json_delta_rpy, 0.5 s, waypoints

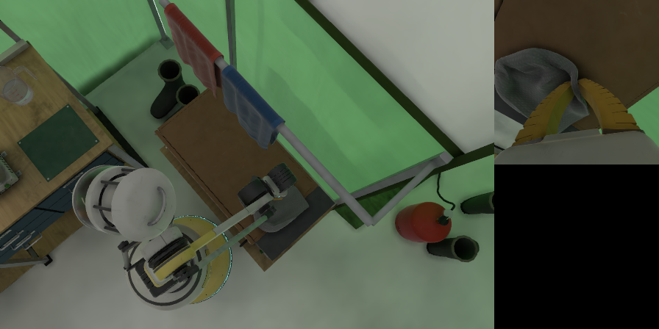R 396 311 913, -1 0 -100, -14 99 0, 6. Camera 291 115 2287, 0 20 -98, 100 6 1

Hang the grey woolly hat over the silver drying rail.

{"arm": {"position": {"x": 0.2, "y": -21.2, "z": 66.8}, "rotation": {"roll": 6.8, "pitch": -0.1, "yaw": -8.1}, "grip": 0.01}}
